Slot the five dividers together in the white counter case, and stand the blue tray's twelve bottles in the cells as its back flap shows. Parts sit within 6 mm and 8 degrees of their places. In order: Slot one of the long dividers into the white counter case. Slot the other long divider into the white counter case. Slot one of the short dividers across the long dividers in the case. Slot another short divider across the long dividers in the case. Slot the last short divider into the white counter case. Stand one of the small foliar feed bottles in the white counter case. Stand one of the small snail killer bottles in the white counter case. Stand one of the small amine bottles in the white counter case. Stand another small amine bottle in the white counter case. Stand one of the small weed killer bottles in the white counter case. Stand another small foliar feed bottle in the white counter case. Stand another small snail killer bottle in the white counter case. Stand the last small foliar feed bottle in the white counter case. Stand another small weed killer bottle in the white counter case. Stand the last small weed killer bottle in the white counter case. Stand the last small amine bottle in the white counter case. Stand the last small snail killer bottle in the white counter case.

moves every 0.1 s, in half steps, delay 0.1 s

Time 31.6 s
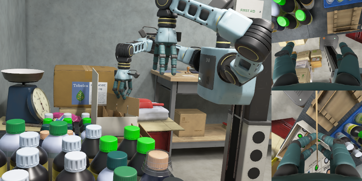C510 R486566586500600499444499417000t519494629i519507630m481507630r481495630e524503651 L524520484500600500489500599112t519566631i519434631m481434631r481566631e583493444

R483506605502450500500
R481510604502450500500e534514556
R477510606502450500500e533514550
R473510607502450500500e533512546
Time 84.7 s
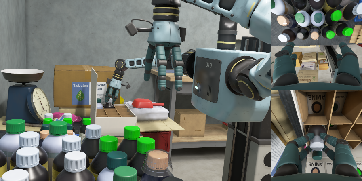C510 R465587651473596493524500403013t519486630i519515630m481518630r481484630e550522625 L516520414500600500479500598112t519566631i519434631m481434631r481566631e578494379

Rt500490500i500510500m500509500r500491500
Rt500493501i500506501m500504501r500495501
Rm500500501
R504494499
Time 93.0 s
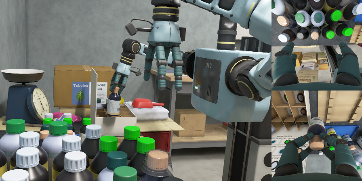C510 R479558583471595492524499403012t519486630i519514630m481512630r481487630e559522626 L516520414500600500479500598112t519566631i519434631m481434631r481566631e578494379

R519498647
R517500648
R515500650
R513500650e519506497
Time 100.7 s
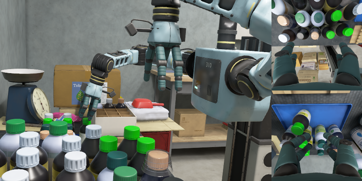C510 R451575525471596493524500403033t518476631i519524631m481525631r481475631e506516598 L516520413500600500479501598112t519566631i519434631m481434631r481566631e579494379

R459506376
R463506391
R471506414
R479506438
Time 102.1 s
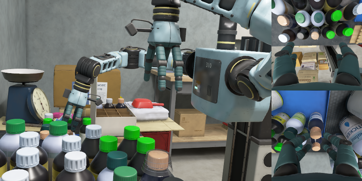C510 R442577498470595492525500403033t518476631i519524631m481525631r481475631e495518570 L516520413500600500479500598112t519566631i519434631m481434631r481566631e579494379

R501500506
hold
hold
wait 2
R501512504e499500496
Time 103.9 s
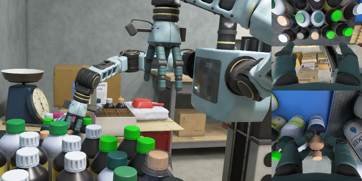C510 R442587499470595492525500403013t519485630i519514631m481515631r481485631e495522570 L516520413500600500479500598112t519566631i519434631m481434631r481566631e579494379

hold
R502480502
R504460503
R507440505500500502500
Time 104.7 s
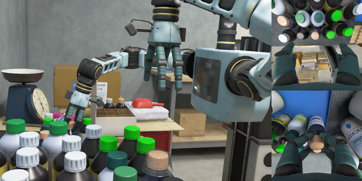C510 R444577500470595492525500403012t519486630i519514631m481515630r481486631e495517573 L516520413500600500479500598112t519566631i519434631m481434631r481566631e579494379

R583428576e537466589
R580436594m500487495e547474599
R574444605
R564454618
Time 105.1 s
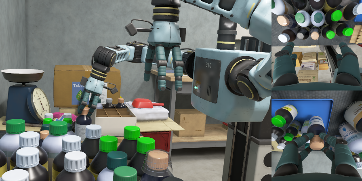C510 R456566511469595492525500403012t519486630i519514631m481514630r481486631e501512588 L516520413500600500479500598112t519566631i519434631m481434631r481566631e579494379

R557464626
R546472633
R539480636
R531486639
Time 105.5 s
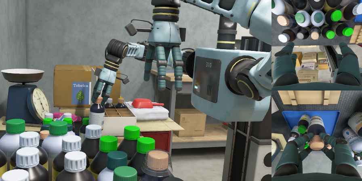C510 R466559531469595492525499403012t519486630i519514631m481514630r481486631e513512606 L516520413501600500479500598112t519566631i519434631m481434631r481566631e579494379

R524490640
R518496643
R514498642
R508500643
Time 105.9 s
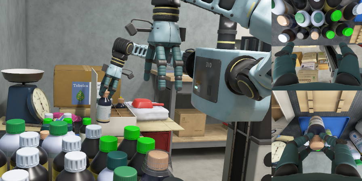C510 R470558553469595491525499403012t519486630i519514631m481514630r481486631e531516619 L516520413500600500479500598112t519566631i519434631m481434631r481566631e579494379

R504502642
R500502642e582522519
R494504643e567522513
R488504642e552518506
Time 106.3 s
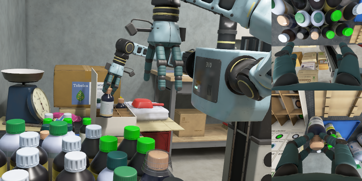C510 R470558576470595491525499403012t519486630i519514631m481514630r481486631e548520625 L516520414500600500479500598112t519566631i519434631m481434631r481566631e578494379

R484504641502502498500e536512504
R476502638e518508501
R470502637
R461502633
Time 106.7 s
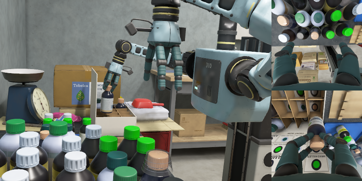C510 R467559599471595492525499403012t519486630i519514631m481514630r481486631e555522626 L516520414500600500479500598112t519566631i519434631m481434631r481566631e578494379

R455502629
R452500614
R454500596
R463500569
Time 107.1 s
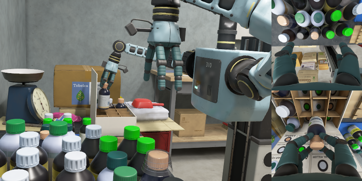C510 R460560620471595491525499403012t519486630i519514631m481514630r481486631e552521626 L516520414500600500479501598112t519566631i519434631m481434631r481566631e578494379

R474500547
R486498524
R494498511
hold
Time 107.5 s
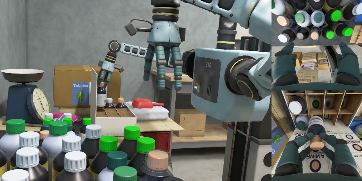C510 R455561630471595492524499403012t519486630i519514631m481514630r481486631e546520625 L516520414500600500479501598112t519566631i519434631m481434631r481566631e579494379

hold
hold
hold
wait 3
R503494494
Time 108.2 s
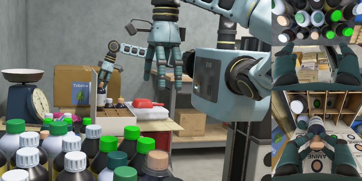C510 R454561631471595493524500403012t519486630i519514631m481514630r481486631e546520625 L516520414500600500479501598112t519566631i519434631m481434631r481566631e578494379

hold
R503494494
hold
hold
hold
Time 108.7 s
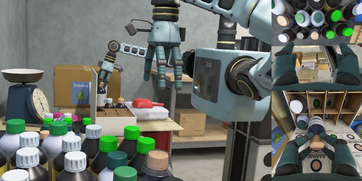C510 R454561630471595493524500403012t519486630i519514631m481514630r481486631e546520625 L516520414500600500479501598112t519566631i519434631m481434631r481566631e578494379

R499506496498498498500
R495518495497498495500
R495530495
R497540495t499507497i501484493m501488495r501515494
R500552498
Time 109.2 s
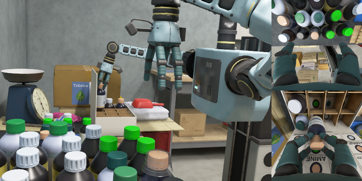C510 R453564630473596491525498403012t519486630i519514631m481514630r481486631e544519624 L516520414500600500479501598112t519566631i519434631m481434631r481566631e578494379

R504568499
R504580499
R504584499
R502574498
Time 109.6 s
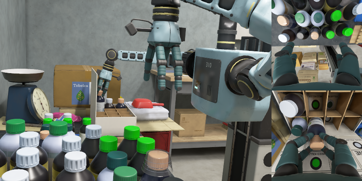C510 R453574630473596491525498403012t519486630i519514631m481514630r481487631e544520624 L516520414500600500479501598112t519566631i519434631m481434631r481566631e579494379

R504558499
R502536498500500500500
R504522499t500506498i501488495m501491497r501511496
Rt500502500i500496499m500497499r500504499
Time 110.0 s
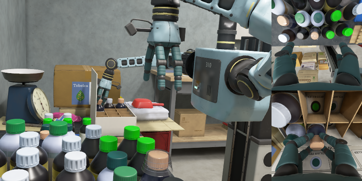C510 R453586630473596491525498403012t519486630i519514631m481514630r481487631e543521624 L516520414500600500479501598112t519566631i519434631m481434631r481566631e579494379

R502504498t500499500i500501500m500501500r500499500
Rt500497500i500503500m500503500r500497500
Rt500495500i500505500m500505500r500495500
Rt500491501i500510500m500508500r500491500
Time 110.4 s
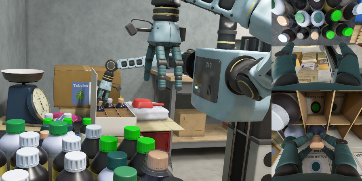C510 R453587630473596491525498403015t519484630i519515631m481516631r481484631e543521624 L516520414500600500479500598112t519566631i519434631m481434631r481566631e578494379

R502498498i500510500r500492500
Rt500496500i500505500r500495500
Rt500499500
R502486498
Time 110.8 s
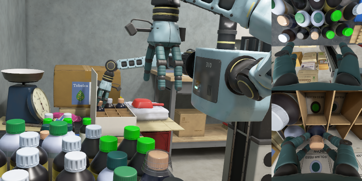C510 R453587630473596491525498403033t519476631i519525631m481523631r481476631e543521624 L516520414500600500479501598112t519566631i519434631m481434631r481566631e578494379

R502466498
R503448494
R508440487
R518440464
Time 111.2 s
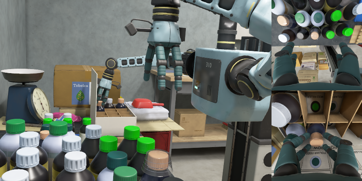C510 R453584629473596491525498403033t519476631i519524631m481524631r481476631e544521624 L516520414500600500479501598112t519566631i519434631m481434631r481566631e578494379

R531450432
R542460403e541506507
R549472382e542508505
R551480370500500502500e536508506
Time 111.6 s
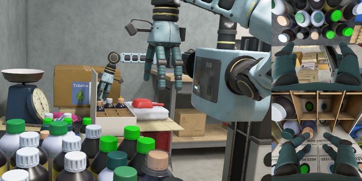C510 R457575621473596491525498403033t519476631i519524631m481524631r481476631e549521625 L516520414501600500479501598112t519566631i519434631m481434631r481566631e578494379

R552490364e524508502
R546496362
R541502359
R527508358500498502500
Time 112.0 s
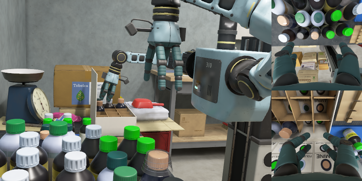C510 R465573600472596492525499403033t519476631i519524631m481524631r481476631e554522626 L516520414501600500479501598112t519566631i519434631m481434631r481566631e578494379

R510512358
R492514359
R474512360
R459512364498500500500
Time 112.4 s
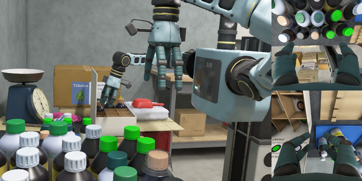C510 R467574577471595493525500403033t519476631i519524631m481524631r481476631e546521625 L516520414500600500479501598112t519566631i519434631m481434631r481566631e578494379

R446508368e376486442
R444508380500500502500e383486435
R446506394e401484436
R455506416
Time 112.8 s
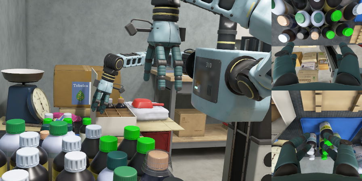C510 R459576555471595492525500403033t519476631i519524631m481524631r481476631e526518616 L516520413500600499479501598112t519566631i519434631m481434631r481566631e578494379

R467504440
R480504462
R491502482
hold
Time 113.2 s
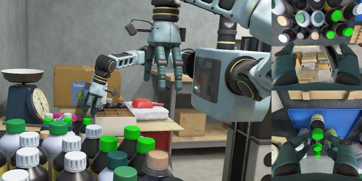C510 R453577544470595493525500403033t519476631i519524631m481524631r481476631e515517608 L516520413500600500479500598112t519566631i519434631m481434631r481566631e579494379

hold
hold
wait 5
R501500504
hold
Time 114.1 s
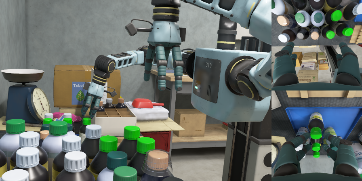C510 R452577543470595492525500403033t519476631i519524631m481524631r481476631e515517607 L516520413500600500479500598112t519566631i519434631m481434631r481566631e579494379

hold
hold
hold
R502512502
R500528502t500505500i500495500m500496500r500505500
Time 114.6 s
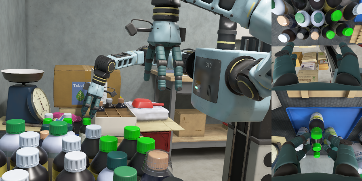C510 R452577543470595492525500403033t519476631i519524631m481524631r481476631e515517608 L516520413500600500479500598112t519566631i519434631m481434631r481566631e579494379

R500542502
R502548502498502500500t500505500i500495500m500496500r500505500
R502542500t500505500i500495500m500496500r500505500
R502532500t500504500i500495500m500496500r500505500
